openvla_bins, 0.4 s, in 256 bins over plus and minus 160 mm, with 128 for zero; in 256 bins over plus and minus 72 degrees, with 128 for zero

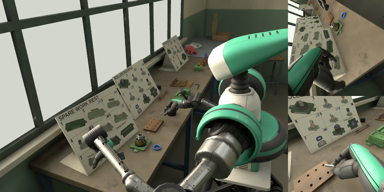R 129 100 1472, -68 70 21, -19 -45 87, 0, tips 15 38 125, 16 56 126, 7 44 69, -10 41 61, -22 40 55. L -175 256 971, -37 78 50, -41 34 -85, 39, tips 15 -10 125, 15 -83 126, 6 -44 74, -10 -40 66, -22 -39 59. Base. Camera 782, -3 -91 -42

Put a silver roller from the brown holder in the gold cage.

124 100 107 133 123 121 0 128 128 128 128 128 128 128 128 128 128 128 128 128 128 128 128 128 128 128 128 128 103 128 128 128 128 128 128 128 128 128 128 128 128 128 128 128 128 128 128
